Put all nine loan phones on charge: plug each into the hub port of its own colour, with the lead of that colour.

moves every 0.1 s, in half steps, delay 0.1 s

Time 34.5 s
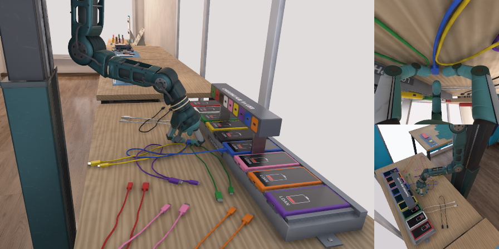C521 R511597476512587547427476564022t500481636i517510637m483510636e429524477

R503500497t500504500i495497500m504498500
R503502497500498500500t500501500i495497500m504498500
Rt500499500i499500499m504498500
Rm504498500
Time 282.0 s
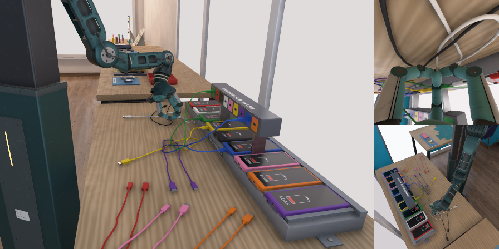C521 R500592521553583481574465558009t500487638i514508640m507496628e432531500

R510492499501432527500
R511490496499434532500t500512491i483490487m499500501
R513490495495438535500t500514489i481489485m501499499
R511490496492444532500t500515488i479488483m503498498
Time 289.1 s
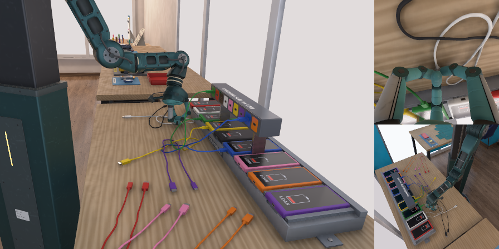C521 R503596515521597509548482586008t500490636i514508642m509495624e440529496

Rt500506496i484491486m495503507
Rt500507495i483490485m496502506
Rt500508494i482489483m497502505
Rt500509494i480489482m497501504
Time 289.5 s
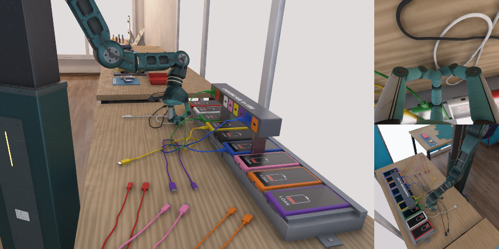C521 R503596515521597509548482586008t500490635i514508642m510494624e440529496

R500502500t500505497i488493491m498501503
Rt500501500i499499499m500500501
Rt500499500i501501500m499501501
Rt500498500i502501500m498501501
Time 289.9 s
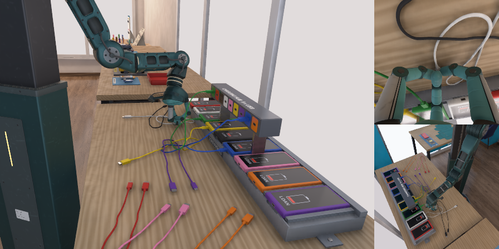C521 R503596515521597509548482586009t500490636i515508642m510494623e440529496

Rt500497500i503501500m497502501
Rt500497500i503502500m496502502
Rt500492501i505503498m486508507
Rt500491500i503502496m479512510
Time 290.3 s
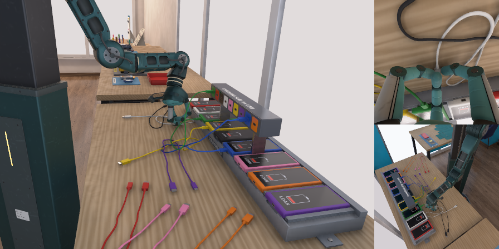C521 R503597515520597509548482586011t500485636i518510641m506497625e440529496

Rt500494500i501500496m480512510
Rt500499500i499499497m485508507
hold
Rm496502502
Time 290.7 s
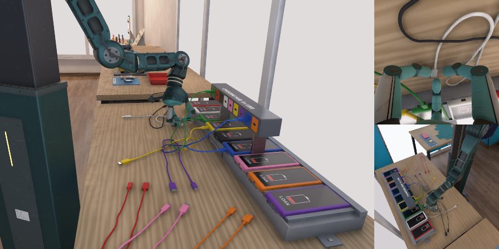C521 R503597515520597509548482586022t500480636i518511637m485508635e440529496

Ri499499499m498501501
hold
R498500501499496496500m499501501
R499498504494486487500
R498498507491476480500
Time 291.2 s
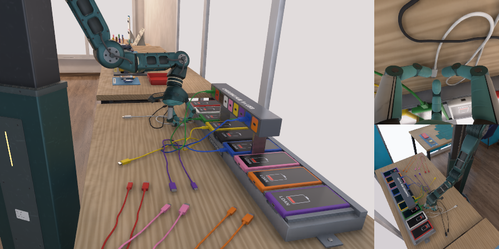C521 R502597515522597509546482587023t500480636i517510637m484509636e438530496

R496500508491472475500
R496502506493478481500
R499502503497488491500
hold
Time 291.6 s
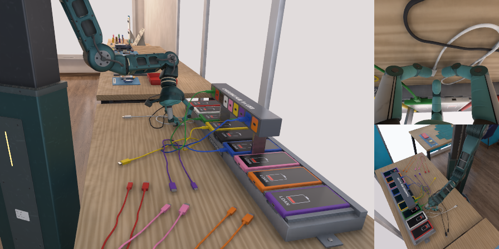C521 R502596517534594508528482594023t500481636i517510636m483510637e432532495

Rt500499501
hold
hold
hold
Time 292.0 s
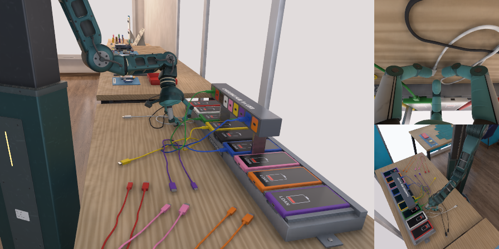C521 R503597517535594508527482595022t500481636i517510636m483510637e431532495

Rt500498501
R500498500
R500492500
R500490500499506498500t500499501
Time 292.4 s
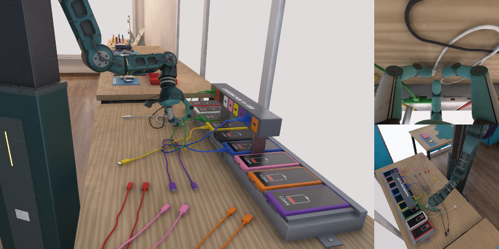C521 R503596517534594508527482594023t500480636i517510636m483510637e431532494

R501492496499520496500t500501500
R501496496501530496500
R500498494501534496500
R502500493501534496500
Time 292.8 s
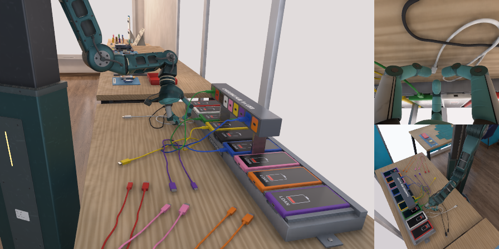C521 R503595516538593502541481589023t500480637i517510636m483510637e433532496

R502500495501532496500
R501500496499526496500
hold
hold
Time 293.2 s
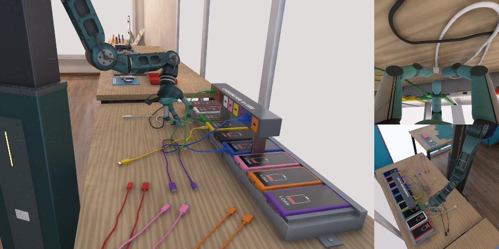C521 R503595514540591494558480579023t500480637i517510636m483510637e435531497

hold
R504506499501502504500
R508512497502504506500
R508514499502504506500
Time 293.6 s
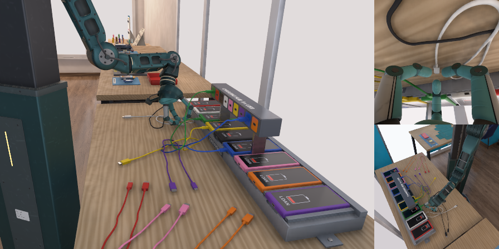C521 R504596514538592494559481578023t500480637i517510636m483510637e436530497

R506512500502502506500
hold
R502502499501500502500
R500500500
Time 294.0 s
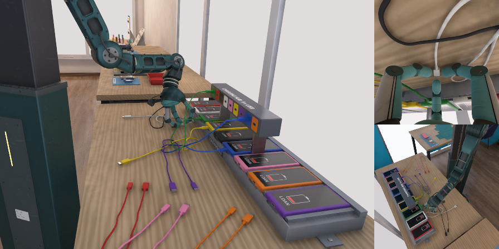C521 R504598514536593494561482577023t500480637i517510636m483510637e438529498

hold
Rt500503500i498499500m503499500
R498502501500494500500t500505500i496497500m504497500
R497502503500490500500t500505500
Rt500505500i496497500m505497500
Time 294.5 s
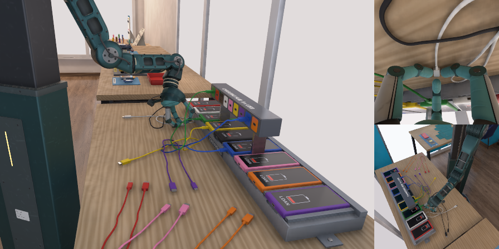C521 R504598514536593496558482579015t500484637i514508637m486508637e438530498

Rt500504500i496497500m505497500
Rt500499500i500500499
Rt500499499i500500499m505497500
Rm505497500
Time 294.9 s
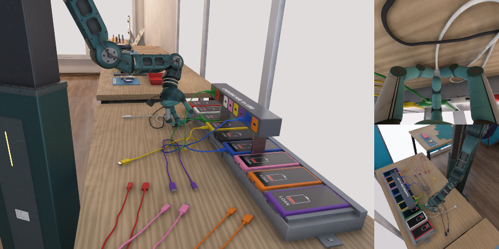C521 R504598515536593496557482580011t500485637i514508637m491505637e438530498

R500502500
R499504498499500504500t500503498i497498498m502499498
R497506499500500511500t500506497i493496496m505497496
R500508500501500516500t500509495i489494493m508495493
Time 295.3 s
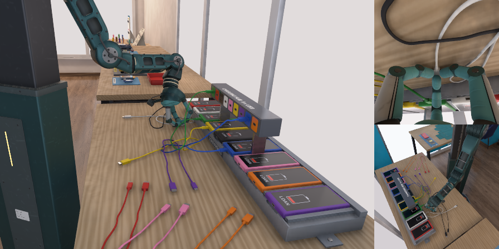C521 R504598514533594496558483580008t500485636i514508637m495503635e439529498

R500510500502500518500t500509494i488493491
R500510500502500518500i487493491m504498498
R500508500501500516500i488493492m502499498
R498506501502500512500
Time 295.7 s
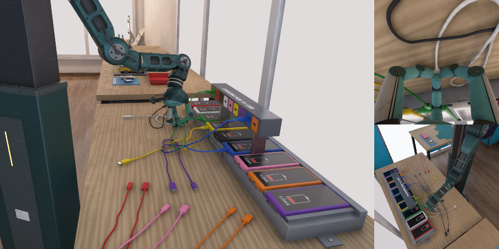C521 R504599514521598497559489580005t500485636i514508636m501499630e445526500

R498502501
R497496499501500497500
R497490499503500490500
R497484499504500488500t500508495i490494493m500500501
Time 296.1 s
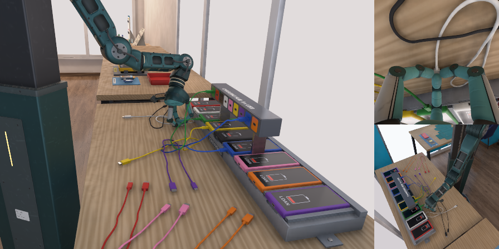C521 R504598514522598499559488580005t500485637i514508637m501499630e444527499

R497484499503500490500t500505497i493496496m497502503
R500490500i494497496m496502503
hold
hold
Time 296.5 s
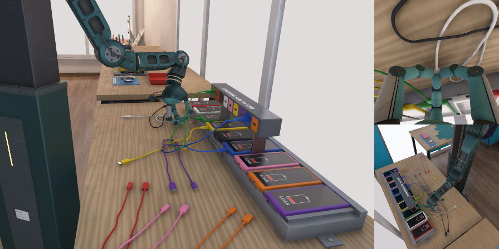C521 R504596514526597500559484579005t500485637i514508637m499501632e441528498

Ri493496495m499500500
R499498503500498500500t500507495i491495493m502499498
R500492506500488500500t500511492i486492489m507496494
R500484513500476500500t500508495i490494493m503498498
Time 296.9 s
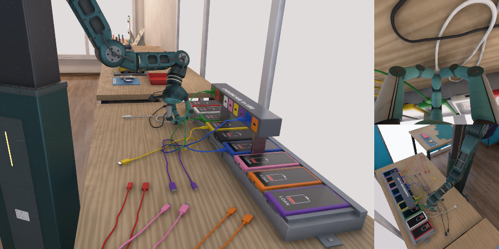C521 R504595515526597501556484581004t500485637i514508637m500500631e441528498

R503478520500464500500
R504476524498460501500m499501502
R503478520498466501500
R503484514500476500500
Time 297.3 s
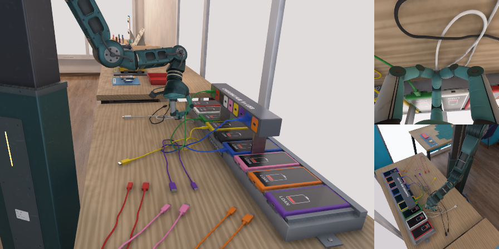C521 R504590520524597507534485593005t500485637i514508637m502499630e439529499

R501492508500488500500
R501498502500496500500
R500500500
hold
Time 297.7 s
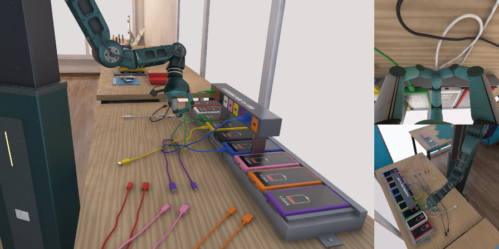C521 R504590520524597508528485595005t500485637i514508637m502499630e439529499

hold
R512500515498500505500
R525498529495500510500
R533496541496500512500t500509493i488493491m501500499
R535498539495502510500t500509494i489494492
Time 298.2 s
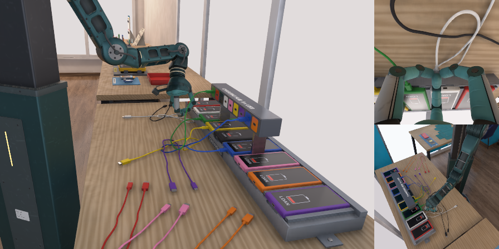C521 R507589524519598506529488595005t500485637i514508637m502499630e447524504

R531498529496500508500
R525498517m500500501
R520498508
R514498504
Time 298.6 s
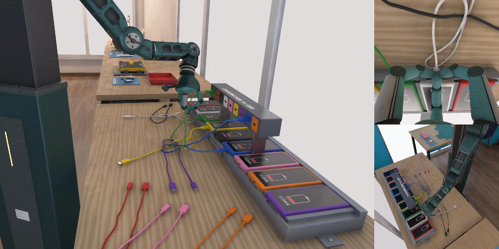C521 R514589530515599504530492595005t500485637i514508637m502499630e456517510

R509498501
Rt500509493i488493491m501500499
Rt500511491i486492489m502499497
Rt500513490i484491487m504498495
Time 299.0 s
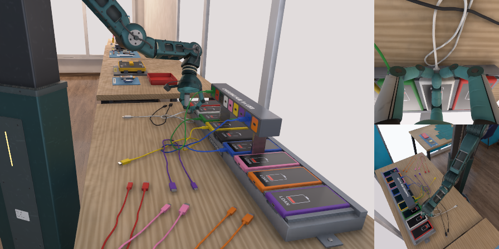C521 R515589530515599504530492595005t500485637i514508637m502499630e457516510

Rt500516487i480489483m508496492
Rt500520482i475486475m511493488
R505500502t500521481i473485473m510494490
Rt500523480i472484472m507496495
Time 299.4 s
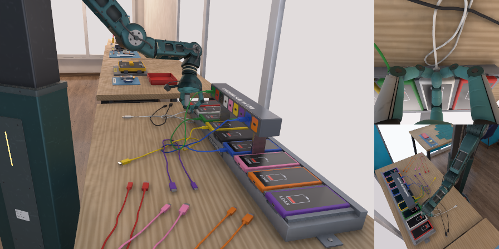C521 R515589530515599504530492595012t500486637i514508637m511494620e457516510

Rm503498501
Ri471484472m500500504
hold
Ri471484471m500500499
